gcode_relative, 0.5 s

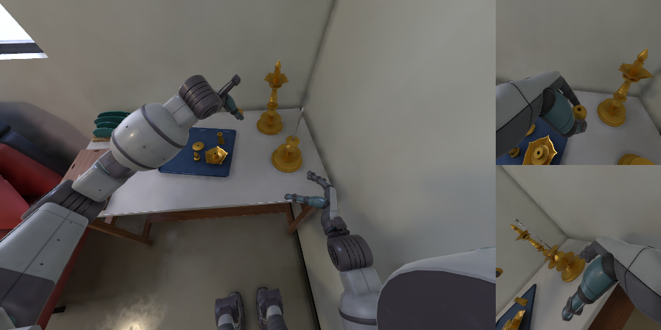R 438 -248 89, 75 57 -35, 58 -81 -8, 119, tips 21 -14 152, 30 130 154, 6 130 155. L 730 -41 224, 17 -54 -83, -95 -30 0, 20, tips 21 -30 153, 23 -84 155, 9 -55 79. Camera 177 -10 650, 56 -8 -82, -13 -99 0

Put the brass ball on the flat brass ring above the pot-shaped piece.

T2 G91 G1 X-44.4 Y-93.7 Z60.6 A0.0 B0.0 C-12.0 S4.4
